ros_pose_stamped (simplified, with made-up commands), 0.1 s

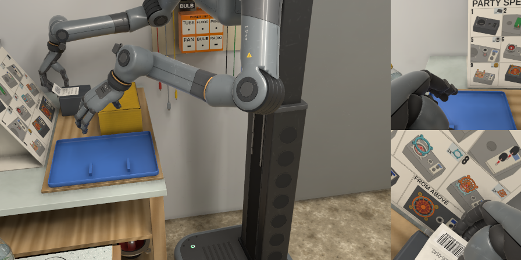R 586 -398 909, -33 0 -94, 94 -6 -33, 34, tips 17 21 124, 26 72 125, 6 71 124, -15 72 121. L 453 28 977, 0 -52 -86, -94 -29 18, 96, tips 17 13 122, 29 -105 124, 6 -107 125, -18 -107 121. Base. Camera 450 1131 1490, -22 -85 -47, -97 25 -1
right_pose: {position: {x: 0.5857, y: -0.3976, z: 0.9091}, orientation: {x: -0.717, y: -0.677, z: 0.120, w: 0.115}}
right_gripper: {position: 0.0343}
right_thumb: {thumb_x: 0.0170, thumb_y: 0.0205, thumb_z: 0.1236}
right_index: {index_x: 0.0258, index_y: 0.0716, index_z: 0.1248}
right_middle: {middle_x: 0.0056, middle_y: 0.0710, middle_z: 0.1244}
right_ring: {ring_x: -0.0148, ring_y: 0.0716, ring_z: 0.1210}
left_pose: {position: {x: 0.4529, y: 0.0281, z: 0.9766}, orientation: {x: 0.789, y: -0.553, z: 0.155, w: 0.220}}
left_gripper: {position: 0.0960}
left_thumb: {thumb_x: 0.0167, thumb_y: 0.0128, thumb_z: 0.1218}
left_index: {index_x: 0.0289, index_y: -0.1047, index_z: 0.1239}
left_middle: {middle_x: 0.0056, middle_y: -0.1074, middle_z: 0.1246}
left_ring: {ring_x: -0.0180, ring_y: -0.1072, ring_z: 0.1209}
base: {forward: 0.0000, left: 0.0000, turn_left: 0.000}

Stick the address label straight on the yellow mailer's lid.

right_pose: {position: {x: 0.5849, y: -0.3973, z: 0.9137}, orientation: {x: -0.717, y: -0.677, z: 0.120, w: 0.115}}
right_gripper: {position: 0.0258}
right_thumb: {thumb_x: 0.0170, thumb_y: 0.0245, thumb_z: 0.1236}
right_index: {index_x: 0.0248, index_y: 0.0656, index_z: 0.1248}
right_middle: {middle_x: 0.0056, middle_y: 0.0660, middle_z: 0.1244}
right_ring: {ring_x: -0.0148, ring_y: 0.0667, ring_z: 0.1210}
left_pose: {position: {x: 0.4528, y: 0.0281, z: 0.9766}, orientation: {x: 0.789, y: -0.553, z: 0.155, w: 0.220}}
left_thumb: {thumb_x: 0.0166, thumb_y: 0.0138, thumb_z: 0.1216}
left_index: {index_x: 0.0292, index_y: -0.1056, index_z: 0.1237}
left_middle: {middle_x: 0.0056, middle_y: -0.1063, middle_z: 0.1246}
left_ring: {ring_x: -0.0179, ring_y: -0.1071, ring_z: 0.1210}
